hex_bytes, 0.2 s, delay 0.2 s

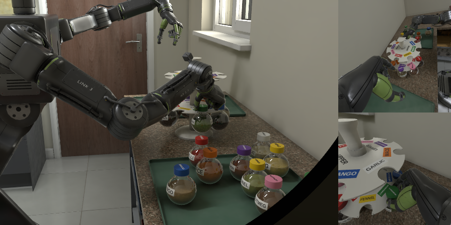R 123 346 1210, -27 82 50, 88 0 48, 22, tips 16 19 124, 16 68 126, 6 45 63, -10 43 56, -22 42 51. L -8 150 1540, -22 94 -26, -76 0 66, 48, tips 15 -4 124, 15 -89 126, 7 -43 74, -10 -40 66, -22 -39 59. Base. Camera 489, 0 29 96, 100 0 0

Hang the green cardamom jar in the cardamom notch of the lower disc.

82896E821800800800EE4800800800800800800800800800800800800800800800800800800800800800816800800800800800800800800800800800800800800800800800800
